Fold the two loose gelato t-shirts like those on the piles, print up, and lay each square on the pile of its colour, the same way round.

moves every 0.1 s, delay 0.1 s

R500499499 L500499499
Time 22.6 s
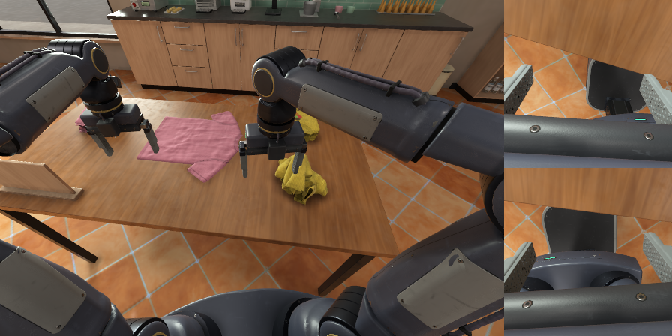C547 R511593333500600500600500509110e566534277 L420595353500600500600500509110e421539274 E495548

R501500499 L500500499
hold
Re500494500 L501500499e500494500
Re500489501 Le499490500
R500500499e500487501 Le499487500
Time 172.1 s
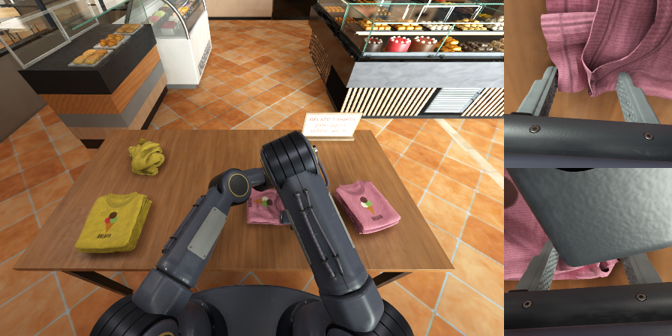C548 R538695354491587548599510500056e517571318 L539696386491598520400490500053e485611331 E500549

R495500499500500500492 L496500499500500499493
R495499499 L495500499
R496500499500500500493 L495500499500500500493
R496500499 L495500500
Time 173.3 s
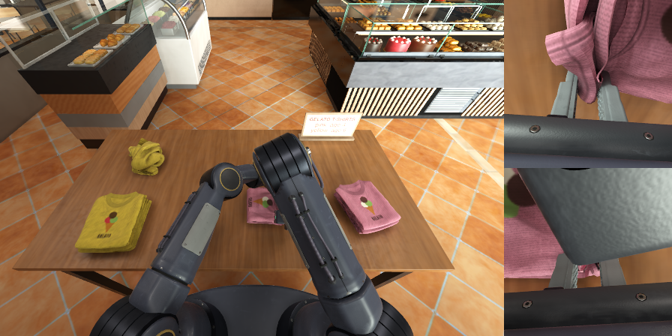C548 R533695355491587548599510500014e514570316 L534695386491598520400491500013e480608333 E500549

R496501499500500500493 L495501499500500500494
R496501499500500499493 L495501499500500500494
R496500499500500499495 L496502500500499500495
R498500499500500500495 L497502500500499500495
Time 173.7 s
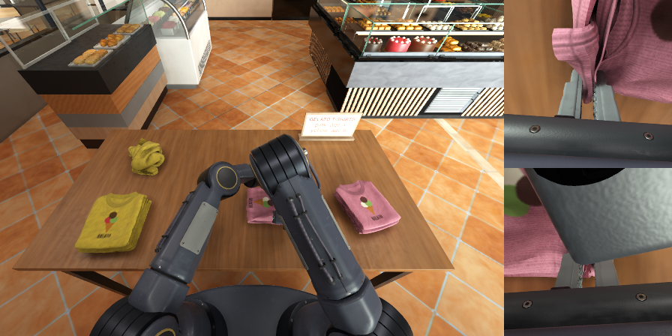C548 R531695355492587548600510500010e512570315 L533695386491598520400491500010e478608334 E500549

R499501499500500500495 L497502499500500500495
hold
hold
hold
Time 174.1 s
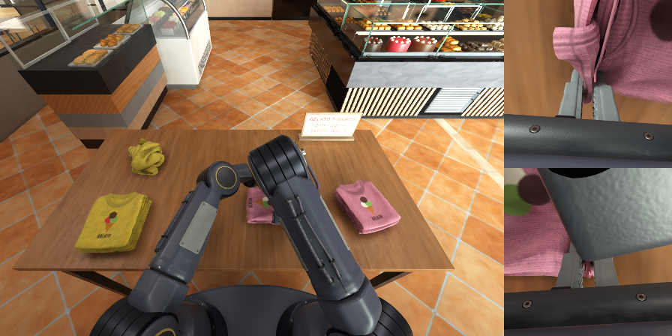C548 R531695355492587549600510500010e512570315 L532695386491598520400491500009e478607334 E500549

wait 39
R499498500 L497499500
R497494500 L496496500500500499500
R495490500499500499500 L495492500
R494486499500500498500 L495488499500500498500
R494482499500500497500 L494482499500500497500
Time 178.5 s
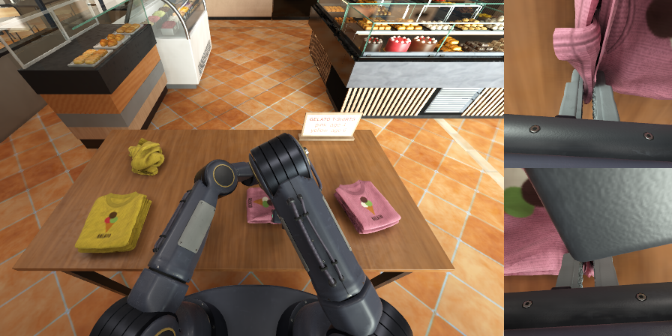C548 R530693355492587548600509500010e512567313 L531694386492598520400492500008e476606334 E500549

R493480499500500497500 L492478499500500497500
R491477499500500498500 L490476499500500497500
R490475498500499498500 L489475498500499498500
R489473497500499498500 L488474498500498498500
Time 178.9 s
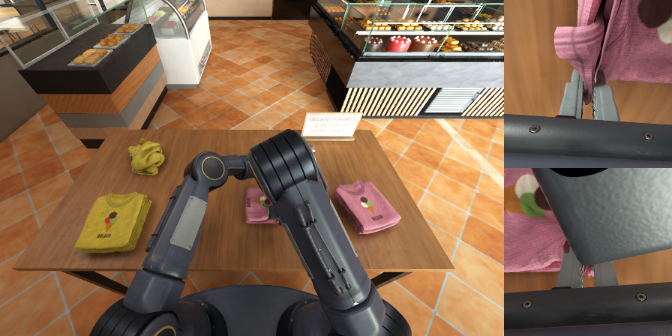C548 R527685354495588548600506500010e513560306 L529686386496598520400496500008e470599335 E500549

R488474496500498498500 L488474497
R488474496500498498500 L488473497500499499500
R488474497 L488473497500498498500
R490474497500498499500 L488474497
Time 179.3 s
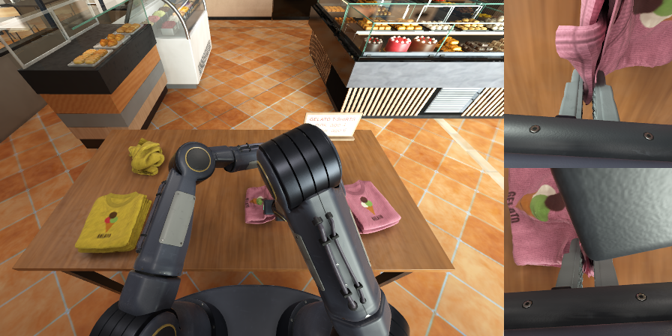C548 R522674353496588548600503503010e516550296 L524675385497598520400498497008e463590334 E500549

R493473498500498498500 L489474498500498498500e484486497
R497472498500496498500 L490472497500496499500e487487497
R499472497500493499500 L490472496499493500500
R501473496500491500500 L492472495500491500500
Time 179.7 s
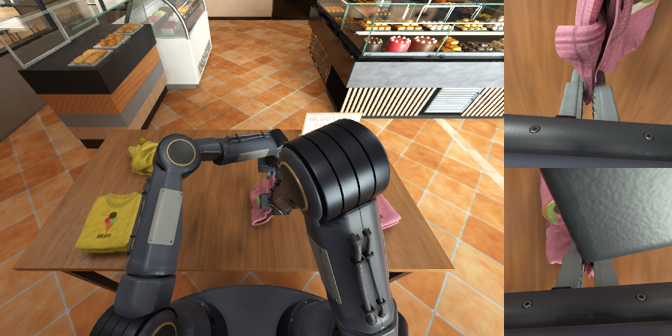C548 R519662353496588547600501508010e527540287 L518663384498598520400500492008e456582332 E500549

R503473495500491500500 L494472494500491500500
R504472494500490500500 L494472493500491500500
R505473493500490500500 L494473493500490500500
R506475493500488500500e554495488 L493475492500488500500
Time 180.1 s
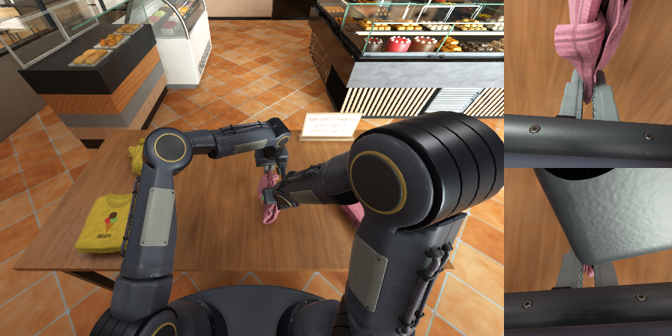C548 R520652351490588546598501519010e541535282 L516653382496598519402500481008e454576329 E500549

R505478494500487500500e551499490 L492478491500487500500
R505481495500486500500e545502491 L492481491500486500500
R505484495500486500500e536503492 L492484491500486500500
R506486496500486500500 L492487490500486500500
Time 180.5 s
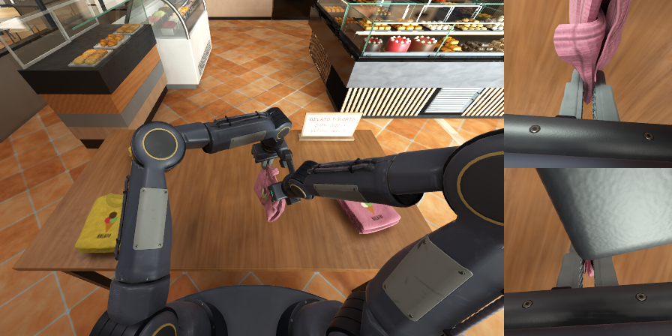C548 R523642349482588544593501536009e561534277 L513643379493598518407500464008e453570326 E500549

R506487496500486500500 L493489490500486500500
R505490496500487500500 L494490491500487500500
R505493497501488500500 L494492491500489500500
R504495498501490500500 L495495492500491500500
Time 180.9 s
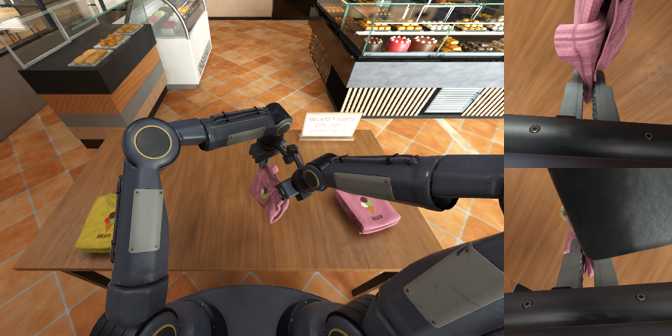C548 R525637348474588539584501554009e572535273 L510638376489598516416500446008e452566323 E500549

R503496498500492500500 L496496494500492500500
R503498498500494500500 L497498495500494500500
R502499498500495500500 L497498496500495500500
R501499498 L498499497
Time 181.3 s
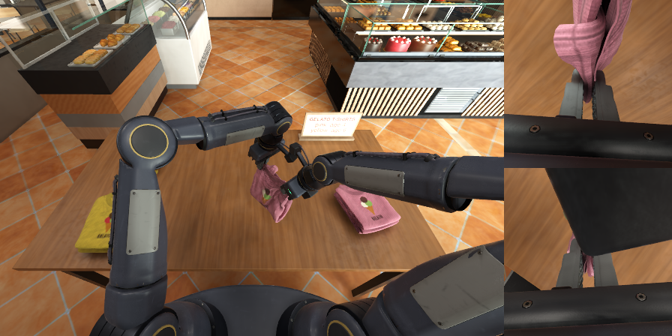C548 R527636348469588537578501563009e576536272 L508637373488598515422500437008e451564322 E500549

hold
hold
hold
hold
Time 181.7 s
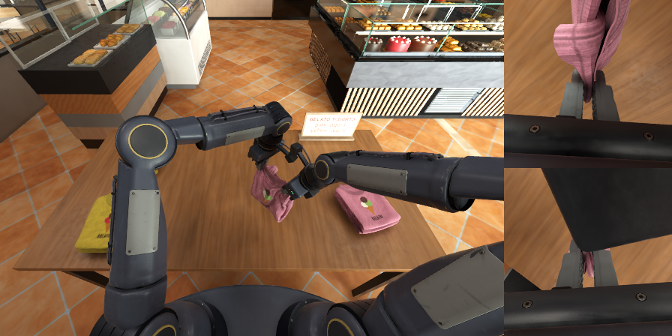C548 R528636347468588536576501565009e576536272 L508637373487598515424500436008e451564322 E500549

hold
hold
hold
hold
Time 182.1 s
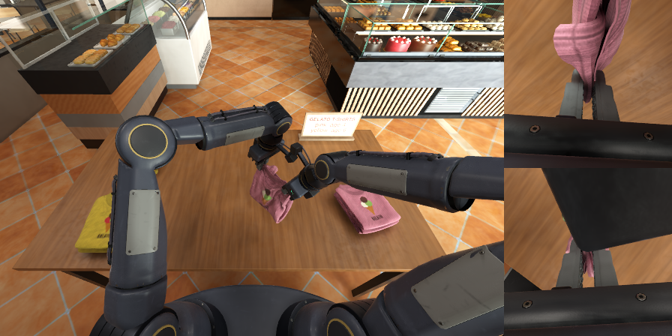C548 R528636347469588536576501565009e576536272 L508637373487598515423500436008e451564322 E500549

hold
hold
hold
hold
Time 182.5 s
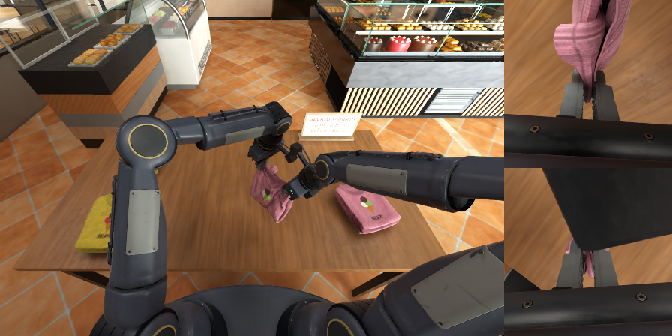C548 R528636347469588536576501565009e576536272 L508637373487598515423500436008e451564322 E500549

hold
hold
hold
hold
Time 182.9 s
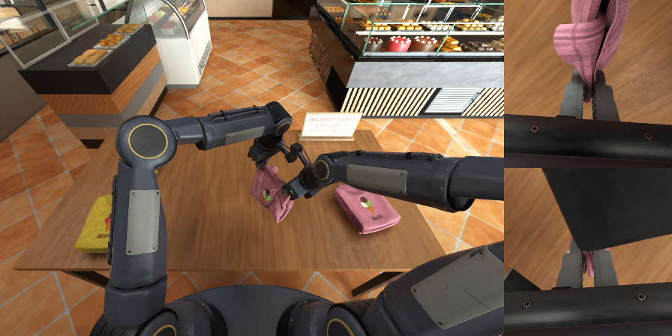C548 R528636347469588536576501565009e576536272 L508637373487598515423500436008e451564322 E500549

hold
hold
hold
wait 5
B500495500
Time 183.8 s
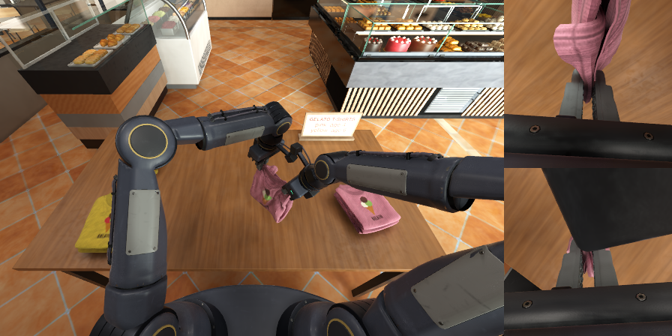C548 R528636347469588536576501565009e576536272 L508637373487598515423500436008e451564322 E500549

B500487500
B500476500
B500466500
B500458500
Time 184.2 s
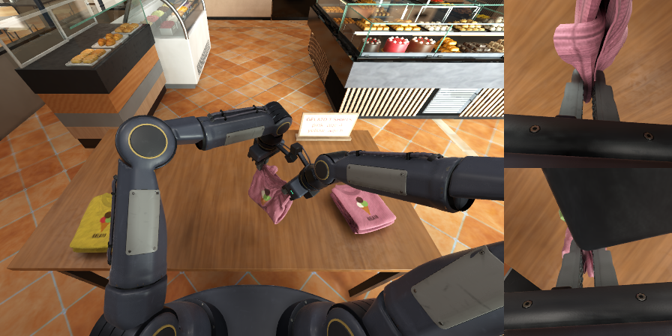C548 R528636347469588536576501565009e577536272 L508637373488598515423500436008e452564322 E500549

B500449500
B500442501
B500438501
B500434500
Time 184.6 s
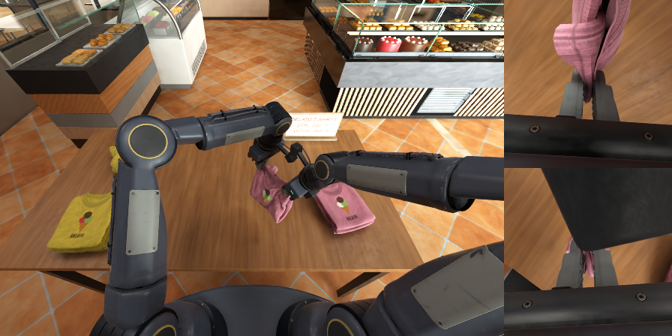C548 R528636347469588536576501565009e573536272 L508637373487598515423500436008e448564322 E500549

B500431500
B500428500
B499427500
B499429500
